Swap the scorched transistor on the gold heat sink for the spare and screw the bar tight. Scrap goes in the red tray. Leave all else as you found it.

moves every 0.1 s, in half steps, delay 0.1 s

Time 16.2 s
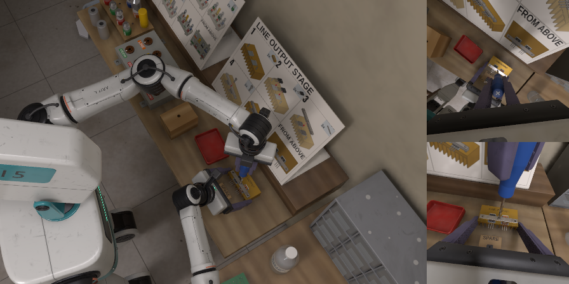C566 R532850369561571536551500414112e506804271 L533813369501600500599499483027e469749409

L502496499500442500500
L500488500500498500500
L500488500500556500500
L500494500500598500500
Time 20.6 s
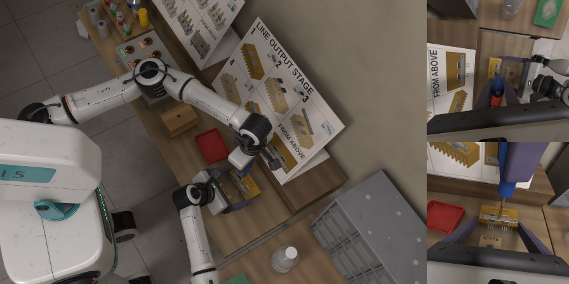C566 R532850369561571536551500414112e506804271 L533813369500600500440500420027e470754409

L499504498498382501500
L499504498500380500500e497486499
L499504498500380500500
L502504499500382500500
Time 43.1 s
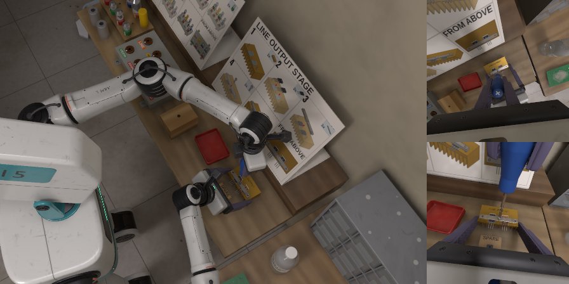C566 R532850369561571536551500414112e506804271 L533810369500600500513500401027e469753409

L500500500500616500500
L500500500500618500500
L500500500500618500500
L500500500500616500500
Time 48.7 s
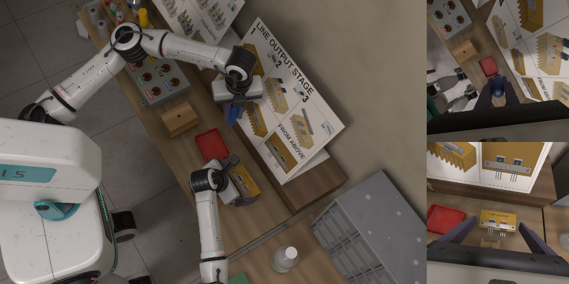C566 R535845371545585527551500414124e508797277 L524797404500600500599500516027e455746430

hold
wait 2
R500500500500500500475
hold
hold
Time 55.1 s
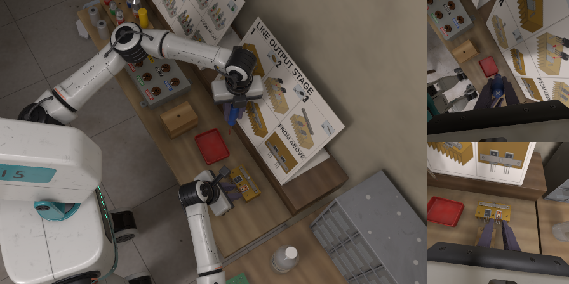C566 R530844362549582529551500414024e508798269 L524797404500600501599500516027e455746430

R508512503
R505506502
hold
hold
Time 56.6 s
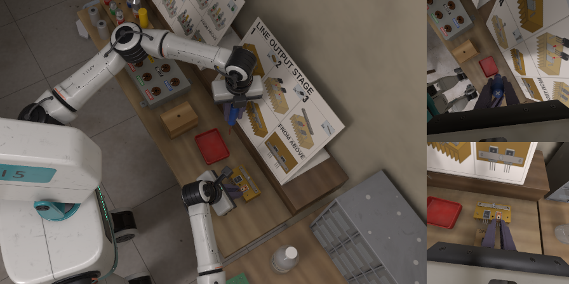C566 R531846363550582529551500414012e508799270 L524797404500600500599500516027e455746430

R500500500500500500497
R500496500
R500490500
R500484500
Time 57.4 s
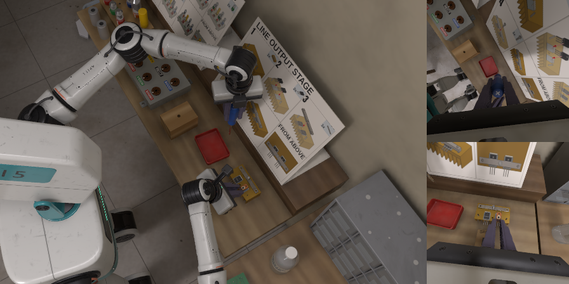C566 R531843363550582529551500414012e509797270 L524797404500600500599500516027e455746430

hold
R495486498
R486474497500498500500
R476468511498492501500
R469472531497484503500
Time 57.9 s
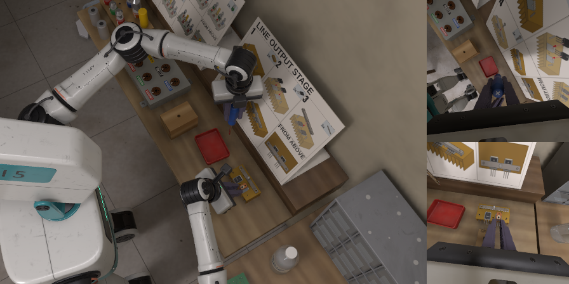C566 R530840363549582529551500414012e509796270 L524797404500600500599500516027e455746430

R466484556494474507500
R466496573492468507500
R467500581492466507500
R467502581494464507500
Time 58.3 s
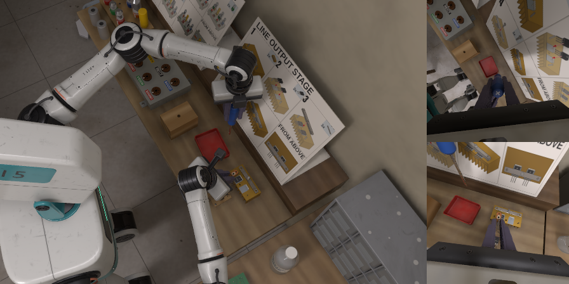C566 R523836374540585534566499425012e509793279 L524797404500600501599500516027e455746430

R465504582495464508500
R465506580494466507500
R468518572496474506500
R472530560499484503500
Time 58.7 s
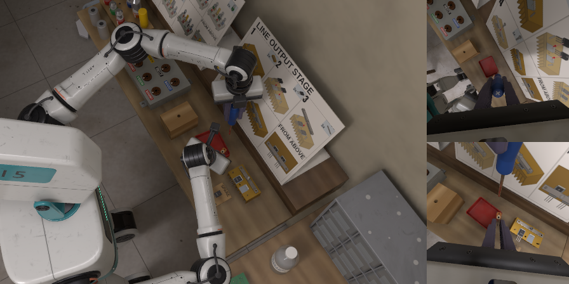C566 R515837392526589537583499445012e506790293 L524797404500600501599500516027e455746430

R480532542
R488526524500498500500
R495516510
hold
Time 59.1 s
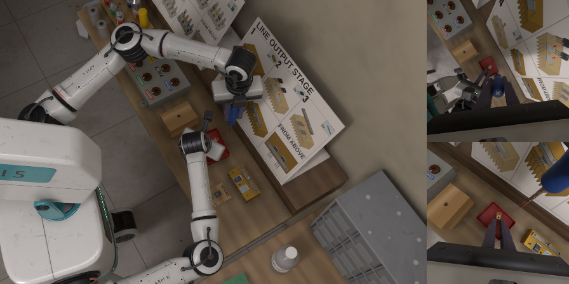C566 R511843402522590538587500451012e502791302 L524797404500600501599500516027e455746430

hold
hold
R497510499
R494520500
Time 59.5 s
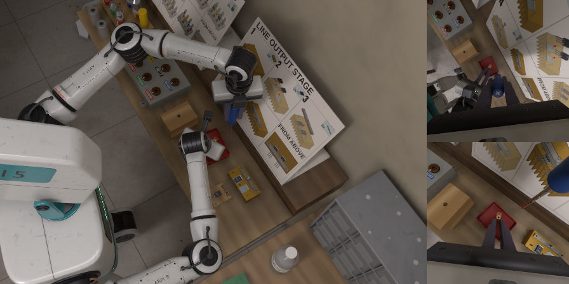C566 R510844402521590538587500451012e502791302 L524797404500600500599500516027e455746430

R496524500
R498526501
R500526500
R500520500
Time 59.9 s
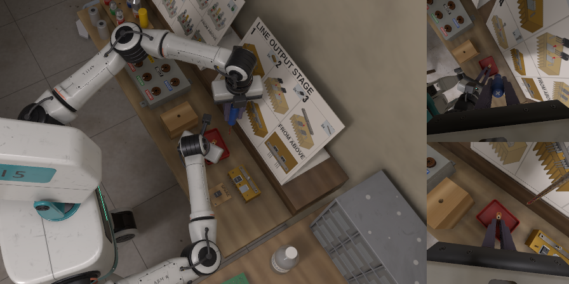C566 R510850402521590538587500451012e501794302 L524797404500600500599500516027e455746430

R500512500
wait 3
R500498500500500500513
hold
hold
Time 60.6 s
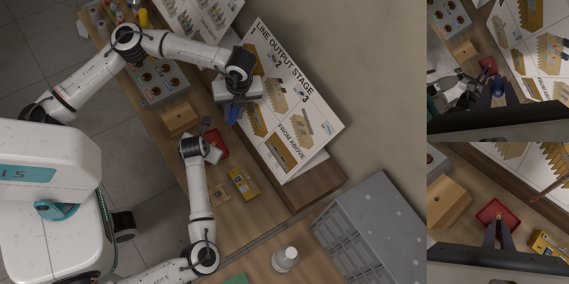C566 R510852402522590538587500451012e501795302 L524797404500600500599500516027e455746430

hold
hold
hold
R498494501
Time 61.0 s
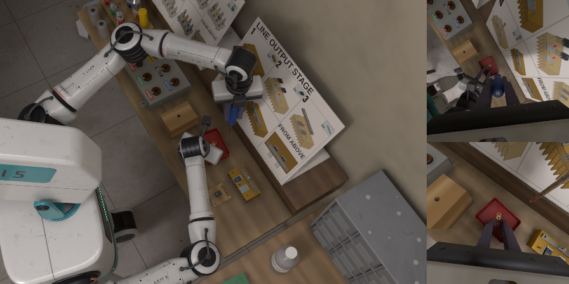C566 R510852402522590538587500451025e501795302 L524797404500600500599500516027e455746430

R498482501
R499466498
R500452494502502499500
R499452475502508499500
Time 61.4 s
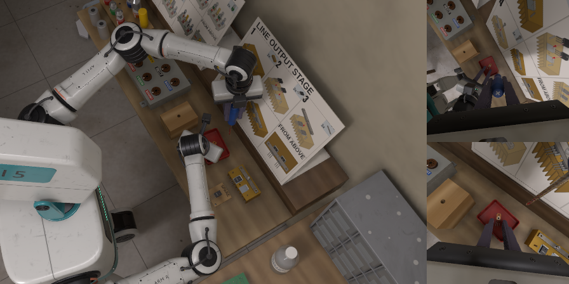C566 R510846402522590538587500451025e501793302 L524797404500600500599500516027e455746430

R499466447503518497500
R498480423506526493500
R496492413506530493500
R495500410506530493500
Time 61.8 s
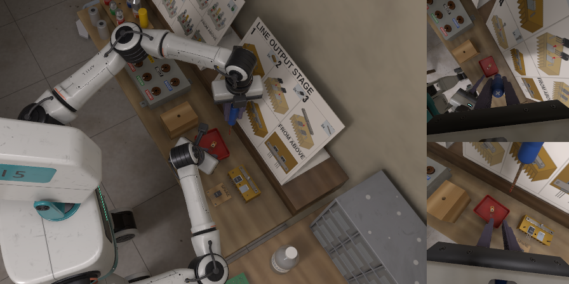C566 R509839389531587538579499439025e506792293 L524797404500600500599500516027e455746430

R495502410504530494500
R495502410505532496500
R495502410507532495500e506510448
R497510420504528494500e509494456
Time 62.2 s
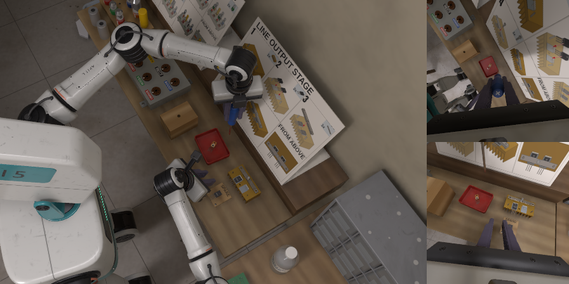C566 R508839370543584534563500422025e508796280 L524797404500600500599500516027e455746430

R499522438502520495500e505494468
R501530463501514497500e500506478
R501532485
R503524497
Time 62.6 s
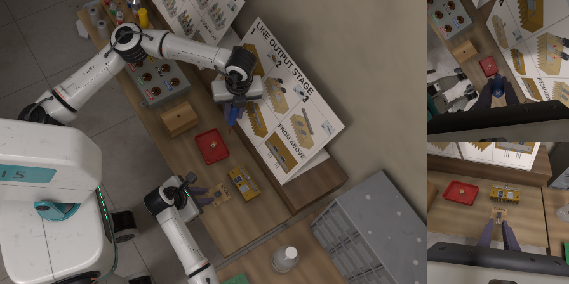C566 R507844358550581530551501414025e509797272 L524797404500600500599500516027e455746430

hold
R500504500
hold
hold
hold
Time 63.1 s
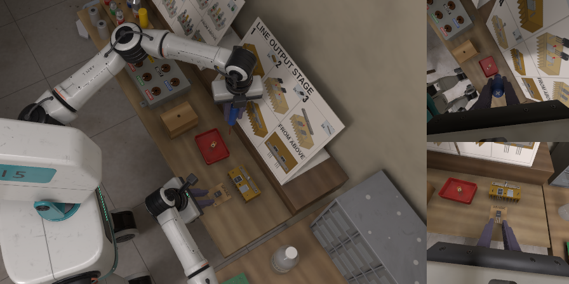C566 R508846358550582530551500414025e508798271 L524797404500600500599500516027e455746430

R503506503
R508512505
R509516507
R508516505
R508514505
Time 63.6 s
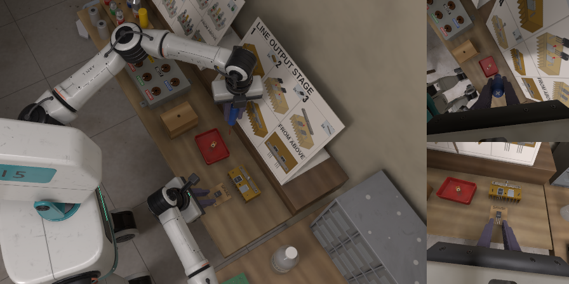C566 R509849359550582530551500414025e508799271 L524797404500600500599500516027e455746430

R508512505
hold
hold
hold
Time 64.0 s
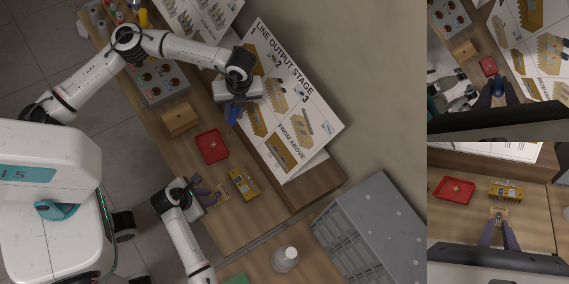C566 R511851360550582530551500414025e508800271 L524797404500600500599500516027e455746430

hold
R502500499498500501496
hold
hold
R500500500500500500496
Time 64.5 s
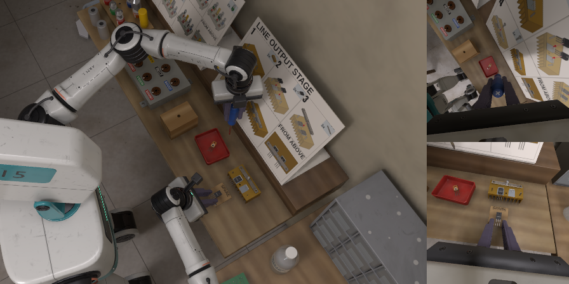C566 R511851360549582529551500414020e508799272 L524797404500600500599500516027e455746430

hold
R500500500500500500496
hold
R500500500500500500497
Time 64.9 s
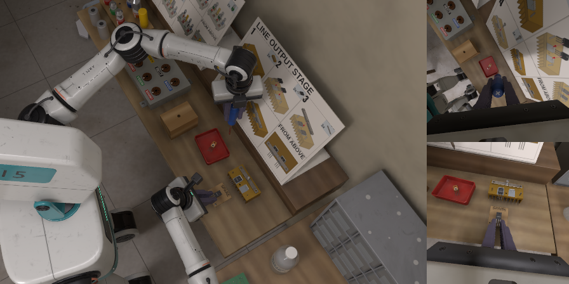C566 R511851360549582529551500414012e508799272 L524797404500600500599500516027e455746430

hold
R500500500500500500497
R500498500
R500492500
R500486500
R498484501
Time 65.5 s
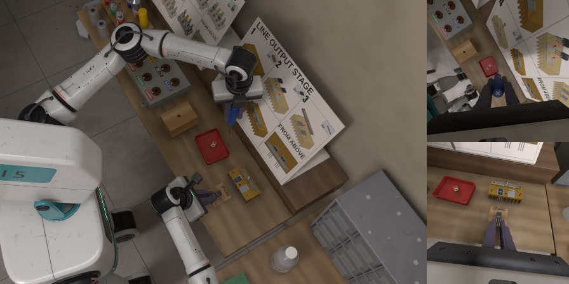C566 R511850360549582529551500414012e508799272 L524797404500600500599500516027e455746430

R498484501
R500490500
hold
hold
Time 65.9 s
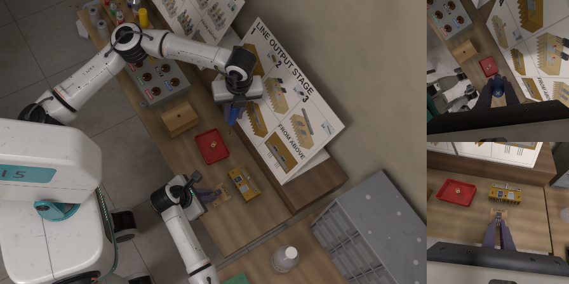C566 R511847360549582529552500414012e508798272 L524797404500600500599500516027e455746430

R500488500
R502476499
R511464502
R525460503
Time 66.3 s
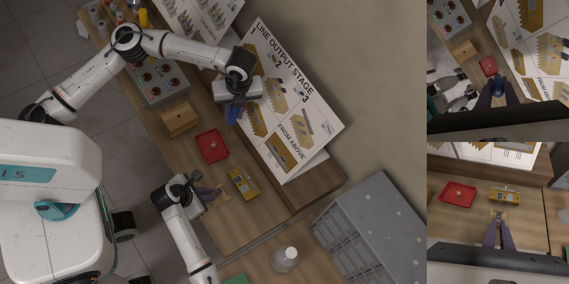C566 R511844360549582529551500414012e509797272 L524797404500600500599500516027e455746430

R549472505
R569490507
R570498509500502500500
R561502508
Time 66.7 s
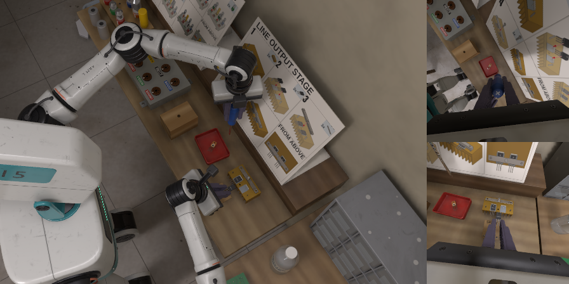C566 R523839361549582529551499414012e510792271 L524797404500600501599500516027e455746430

R542508507
R524512506
R510510503
R503504501
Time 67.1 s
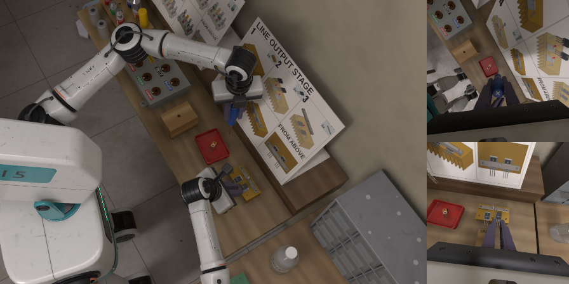C566 R531841363549582528551499414012e511792270 L524797404500600500599500516027e455746430

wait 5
R498500501
hold
hold
hold
R500508500
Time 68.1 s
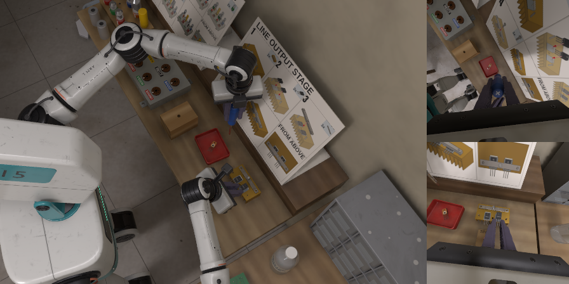C566 R531841363549582529551499414012e510792270 L524797404500600500599500516027e455746430

R500518500
R500520500
R500516500
R500514500
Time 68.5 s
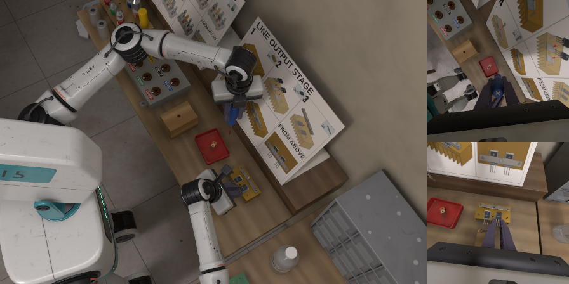C566 R531845363549582529551499414012e510794270 L524797404500600500599500516027e455746430

R502510499
R500506500
hold
hold
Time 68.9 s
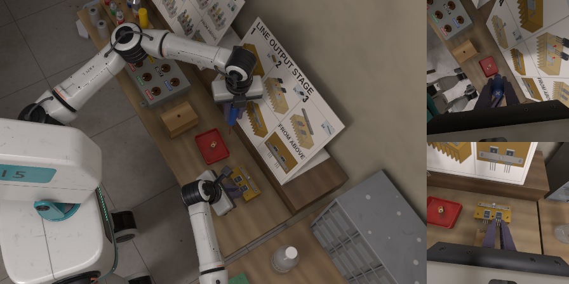C566 R531846363550582529551499414012e510795270 L524797404500600500599500516027e455746430

R500500500
R500500500500500500513
hold
hold
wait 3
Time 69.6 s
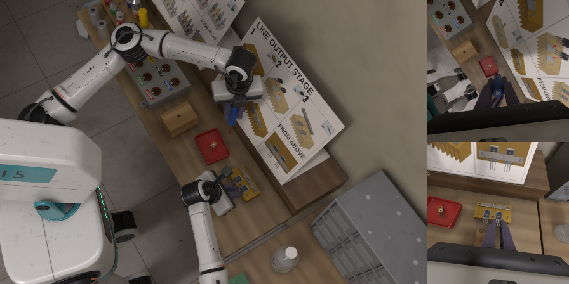C566 R531847363550582528551499414012e510795270 L524797404500600500599500516027e455746430

hold
hold
R500498500
R497492497
R492484495
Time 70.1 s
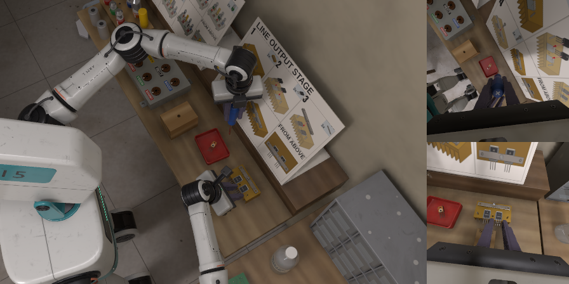C566 R531846363550582528551499414025e510795270 L524797404500600500599500516027e455746430

R489476494
R489472494e506482498
R492474497
R495480498
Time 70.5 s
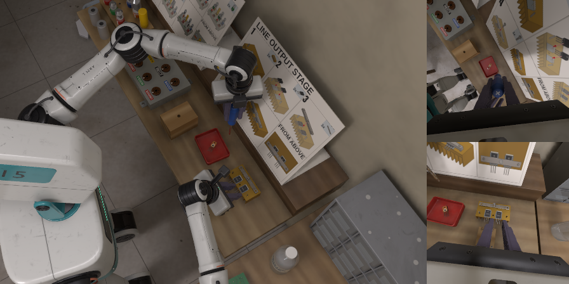C566 R529841362550582529551500414025e510792269 L524797404500600500599500516027e455746430

R497488499
hold
hold
hold
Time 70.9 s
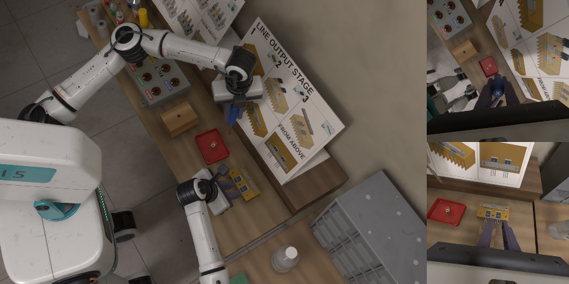C566 R528839362550582529551499414025e511791269 L524797404500600500599500516027e455746430

R506500510499500503540
R512498519498500505540
R515498527497502508540
R519498531497502508540
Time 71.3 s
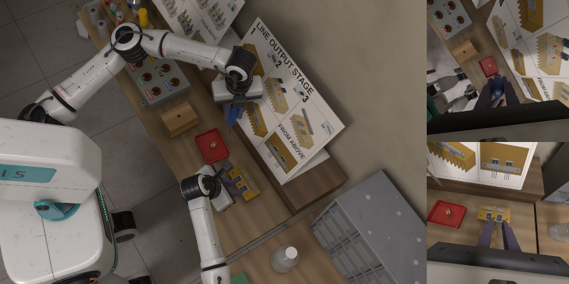C566 R530838364547584527550500414025e511790271 L524797404500600501599500516027e455746430

R523500532498500507540
R529500530498500505540
R534500526499500503540
R532502522500500500532
